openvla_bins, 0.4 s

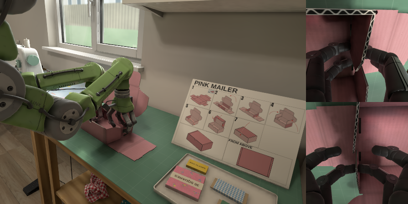R -130 114 757, -6 93 37, -78 -27 56, 48, tips 18 -32 131, 18 32 131, -18 7 130, -18 -8 130. L -308 85 883, -23 83 50, -74 -49 47, 0, tips 18 -2 137, 18 -17 139, -18 -16 142, -18 36 147. Base. Camera 417, 9 -94 -33

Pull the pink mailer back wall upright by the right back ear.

123 135 126 128 128 128 97 128 128 128 128 128 128 128 128 128 128 128 128 128 128 128 128 128 128 0 128 128 128 128 128 128 128 128 128 128 128 128 128 128 128
